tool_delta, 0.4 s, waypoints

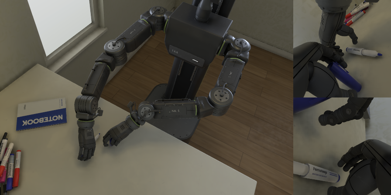R -165 875 372, -38 88 -27, 52 -3 -85, 37, tips 13 15 104, 18 64 105, 3 64 105, -10 65 102, -23 66 92. L -58 864 420, -27 94 -18, 78 33 53, 40, tips 13 -13 104, 20 -65 105, 5 -66 105, -8 -33 55, -18 -33 50. Camera 898, 8 79 61, 99 -10 0

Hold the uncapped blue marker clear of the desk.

R504500508500500500501t500500500i500501501m500500500r500500500l500500500 L500503509500500500501t500500500i500501500m500500500r500500501l499500500
